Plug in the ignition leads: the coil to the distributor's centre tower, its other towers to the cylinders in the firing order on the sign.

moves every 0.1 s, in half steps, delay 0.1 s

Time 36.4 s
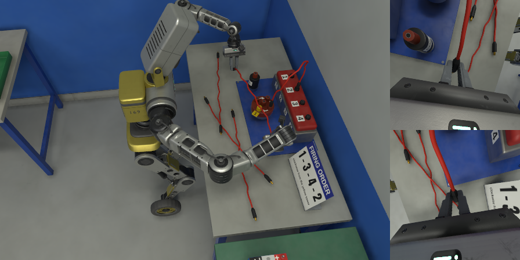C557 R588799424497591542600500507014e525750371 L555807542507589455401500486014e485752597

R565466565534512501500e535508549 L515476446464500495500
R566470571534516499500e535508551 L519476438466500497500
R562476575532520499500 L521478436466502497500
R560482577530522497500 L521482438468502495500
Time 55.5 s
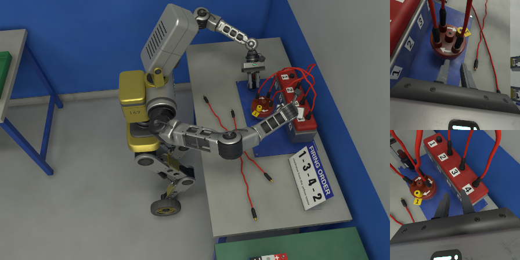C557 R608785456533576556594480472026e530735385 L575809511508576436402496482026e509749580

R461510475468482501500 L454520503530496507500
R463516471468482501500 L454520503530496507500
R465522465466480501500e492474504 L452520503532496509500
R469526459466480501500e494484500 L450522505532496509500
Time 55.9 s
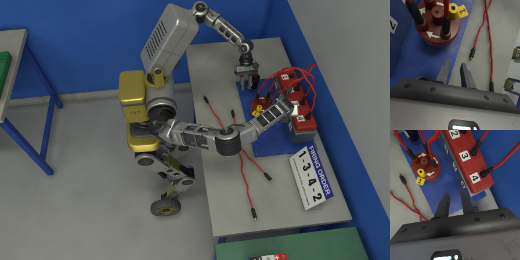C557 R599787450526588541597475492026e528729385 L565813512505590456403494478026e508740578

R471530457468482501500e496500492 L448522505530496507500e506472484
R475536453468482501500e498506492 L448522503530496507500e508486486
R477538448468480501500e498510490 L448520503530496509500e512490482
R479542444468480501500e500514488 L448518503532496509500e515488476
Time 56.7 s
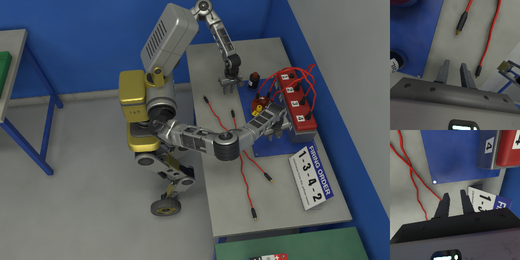C557 R589804427519598499593482531026e527734380 L542822514495600502405496469026e514733568

R491552434468480501500e502528486 L448516503530496507500
R491552434468480499500e502534484 L448516505532496507500
R493552434468482499500e502542482 L448516505532496509500
R495554432470484501500e500540482 L444516503528496507500
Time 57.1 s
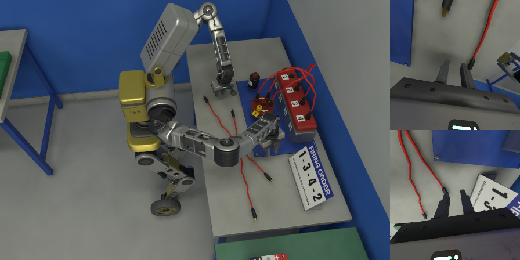C557 R587816413521595479587491548026e527741376 L530825515489596525406498465026e520731556

R494560428474486501500e493544476 L440518503524496505500
R495554436482490500500e489542474 L444516503516498506500
R495538456e490526480 L458512501
R497520476498498498500 L476506501
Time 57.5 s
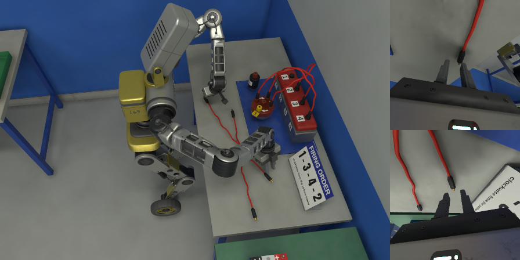C557 R586828399523591465583501556026e525749371 L519829516484591539407500463026e523732549

L490502500500498500500
R500502498
L502500500500500500500
hold
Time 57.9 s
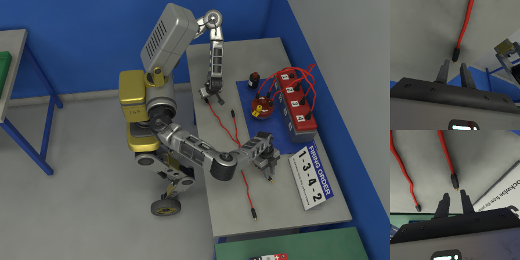C557 R586829397524591465582500557026e525750370 L517829516484591539407500463026e523732549

R500508504 L500508502500498500500
R502520506500502502500 L498522504500496500500e506522506
R502532508 L498532506500494500500e508540516
R502538508500502500500 L498536508e508550522
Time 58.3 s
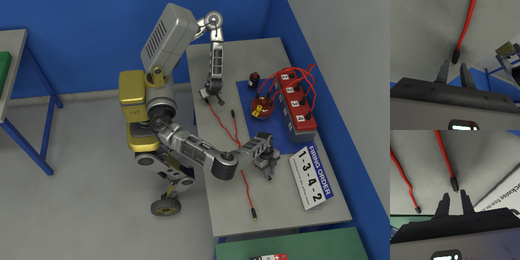C557 R586833398523591465583501556026e527752372 L516833517483591539408500460026e524737550

R500534506500502500500 L498534504500496500500e508546516
R500524504 L500526502e504536514
R500516502 L500516500e502524508
hold
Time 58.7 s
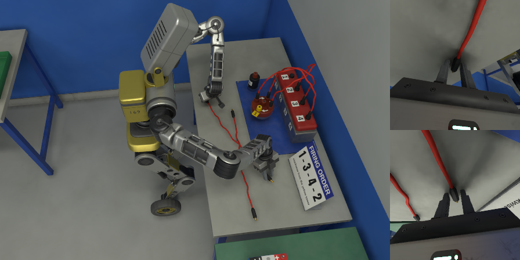C557 R586839399523591465583501555026e528754374 L516839517482590539409500458026e525745553

hold
hold
R500502500500500500474 L500502500498500500474
hold
hold
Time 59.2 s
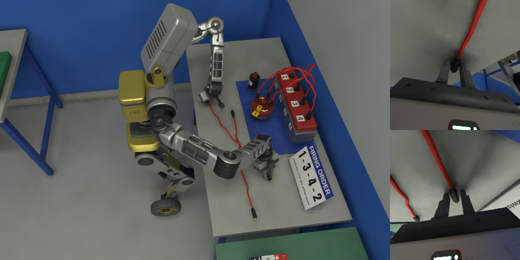C557 R586839399523591465583500555014e528754374 L516839517482591538409500458014e525745554

hold
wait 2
R498488500500502500500 L500488502
R496472502502504502500 L504472508498500500500
R494456510512510506500 L514458522490502496500
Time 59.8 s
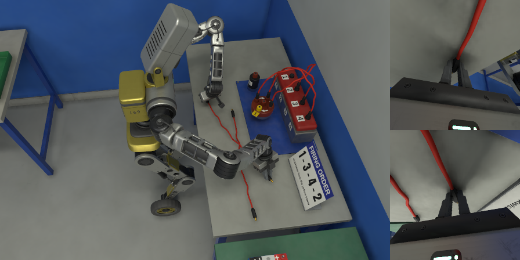C557 R586837399522591465584501554014e528753373 L516837518482591538409500458014e524743555

R490454516520514512500 L521452534480504490500
R488458518524516515500 L525456537474504489500
R486466520526516515500 L527464537472506489500e422502608
R487470524528518513500 L531470539472506489500e416518602
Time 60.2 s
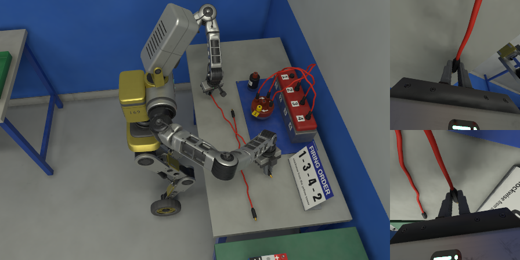C557 R583828402511597477589501545014e525751371 L521828525490597523408499461014e510739575

R485472526530520511500 L533472541472504489500
R485472528530520511500 L537470541472504489500
R485472530528520511500 L539470541472506489500
R485472532528522509500 L541470541472506489500
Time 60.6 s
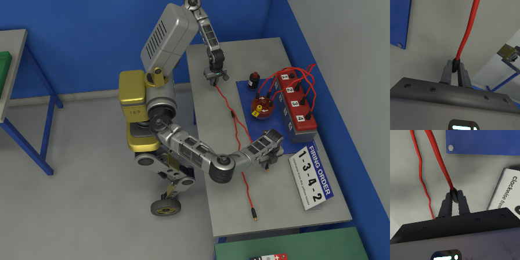C557 R580822408500600499595500532014e523751368 L529821533498600502407499464014e491742592

R485474532528522507500 L541470541472506489500
R485476534528522505500 L541472541474506491500
R485474536528522505500 L545472541474506491500
R487474538528522503500 L545472539474506491500
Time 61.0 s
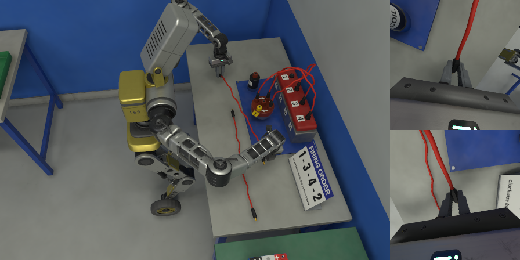C557 R577816416497598520599500516014e519752364 L538815542506598480405499469014e479748598

R489474540530524503500e484500484 L545474537474506491500
R489474546530524501500 L547474529472506493500
R489476552530522499500 L548474523472506493500
R491476560530522499500 L548476515474508493500
